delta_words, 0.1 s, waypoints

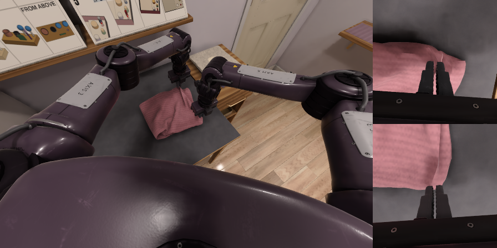R 74 571 354, -5 99 9, 88 0 47, 4. L -45 582 570, -8 98 16, 88 -1 47, 4. Base. Head 11 62. Camera 658, 0 88 47, 100 0 0

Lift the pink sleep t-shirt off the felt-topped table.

R right 0 tipaway 0 open 3 L right 0 tipaway 0 open 3 B500500500
